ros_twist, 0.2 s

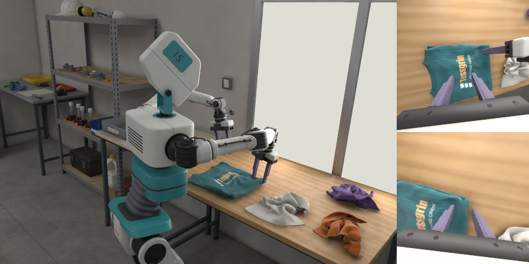R 583 -59 47, -5 15 -99, 26 -95 -15, 54. L 473 98 158, 7 -24 -97, 26 -93 25, 56. Base. Camera -568 -1331 852, 49 81 -32, 86 -51 3

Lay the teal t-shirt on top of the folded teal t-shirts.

right_twist: {linear: {x: 0.000, y: 0.002, z: -0.091}, angular: {x: 0.00, y: 0.00, z: 0.00}}
right_gripper: {position: 0.054}
left_twist: {linear: {x: 0.000, y: 0.000, z: 0.000}, angular: {x: 0.00, y: 0.00, z: 0.00}}
left_gripper: {position: 0.056}
cmd_vel: {linear: {x: 0.000, y: 0.000}, angular: {z: 0.00}}
